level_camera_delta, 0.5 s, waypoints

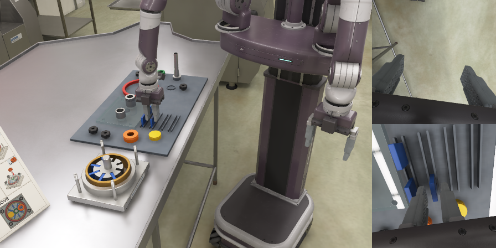R -156 768 1182, 0 100 0, 96 0 -29, 24. L 366 637 800, 0 100 0, 80 0 -61, 94. Base. Camera 1630, -2 56 83, 100 3 0

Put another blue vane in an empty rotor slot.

R501499501500500500476 L501499501500500500500 B500500500
